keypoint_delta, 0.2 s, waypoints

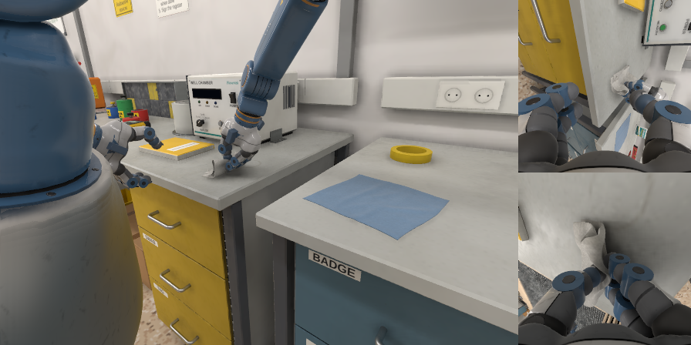R -78 220 684, -37 90 25, 74 44 -51, 0, tips 0 -9 116, 16 8 119, -16 7 119. L -260 182 593, 53 58 62, 38 -82 44, 60, tips 0 43 116, 16 -40 117, -15 -40 118. Camera 1135, -1 35 94, 100 4 0

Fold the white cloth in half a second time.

R478493516542522472544514470t500508495i499494497m501495498 L499500501501497501498504497t500500500i500500500m500500500
